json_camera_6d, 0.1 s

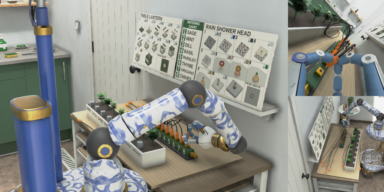R 185 161 1620, -68 -10 73, 69 -43 59, 8, tips 0 -15 132, 8 8 132, -5 8 131. Base. Camera 1623, 0 -95 -31
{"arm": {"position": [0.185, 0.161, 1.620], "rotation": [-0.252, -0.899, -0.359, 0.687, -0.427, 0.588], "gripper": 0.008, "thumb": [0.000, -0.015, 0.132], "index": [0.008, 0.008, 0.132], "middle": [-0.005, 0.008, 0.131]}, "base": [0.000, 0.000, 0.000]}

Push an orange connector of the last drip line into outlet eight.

{"arm": {"position": [0.185, 0.160, 1.620], "rotation": [-0.252, -0.899, -0.358, 0.687, -0.427, 0.588], "gripper": 0.000, "thumb": [0.000, -0.002, 0.124], "index": [-0.006, -0.003, 0.120], "middle": [0.005, -0.003, 0.120]}, "base": [0.000, 0.000, 0.000]}
